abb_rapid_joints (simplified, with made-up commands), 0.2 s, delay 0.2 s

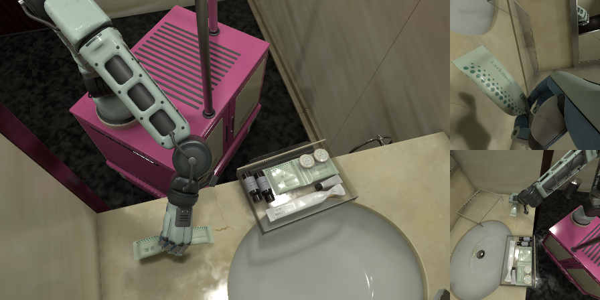R joints -46 18 27 108 -77 52 65, 611 455 105, 45 -31 -83, 70 71 11, 3, tips 15 26 90, 16 46 92, 6 37 61, -8 34 54, -18 33 49. Camera 677 634 817, -41 -24 -88, -51 86 0
MoveAbsJ [-46.3,18.0,26.8,107.8,-76.7,51.8,64.8], v10, fine, tool0;
g_MoveTo 3.2;
Set_thumb [14.5,25.7,90.0];
Set_index [15.5,46.3,91.7];
Set_middle [5.7,36.8,60.8];
Set_ring [-7.9,33.5,54.3];
Set_little [-18.3,33.2,49.1];

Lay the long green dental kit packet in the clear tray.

MoveAbsJ [-54.7,20.0,28.5,104.0,-80.4,60.4,72.5], v300, fine, tool0;
g_MoveTo 2.4;
Set_thumb [14.4,25.8,89.2];
Set_index [15.6,45.3,91.1];
Set_middle [5.6,37.0,60.9];
Set_ring [-8.0,33.4,54.5];
Set_little [-18.2,33.2,49.2];
